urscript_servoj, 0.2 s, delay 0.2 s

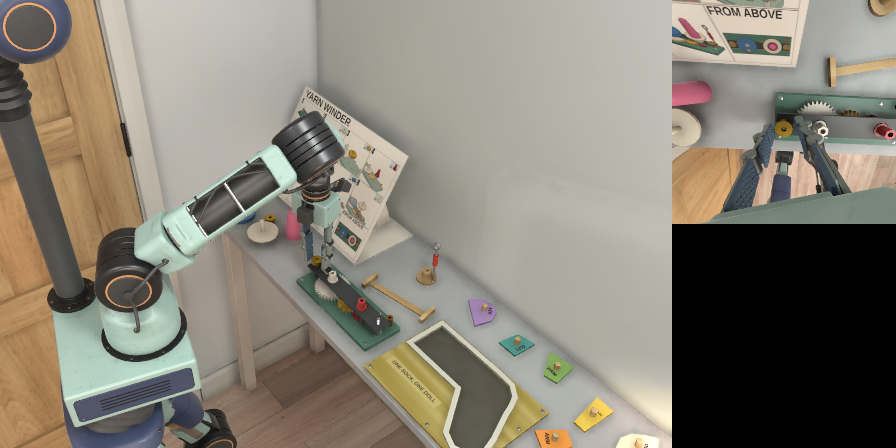R joints 11 56 54 107 121 -51 41, 448 232 75, 0 0 -100, 53 -85 0, 38. Torso joints 382. Base. Camera 23 -921 1176, 29 72 -63, 93 -38 0
servoj([0.1889, 0.9791, 0.9419, 1.8612, 2.1055, -0.8943, 0.7186])
rq_move(185)
set_torso([0.382])
set_base([0.000, 0.000, 0.0000])

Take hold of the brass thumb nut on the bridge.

servoj([0.2580, 1.0730, 1.0624, 1.8612, 1.9838, -0.9954, -0.0630])
